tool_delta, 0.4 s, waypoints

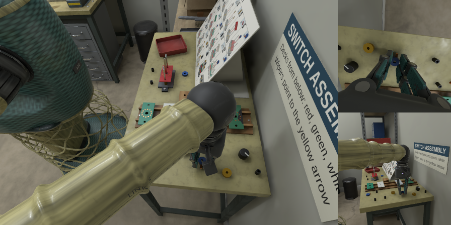R 51 488 201, 0 100 0, -95 0 30, 20. Camera 521, -7 80 60, 100 8 0

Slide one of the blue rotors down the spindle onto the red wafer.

R453530443499500525495
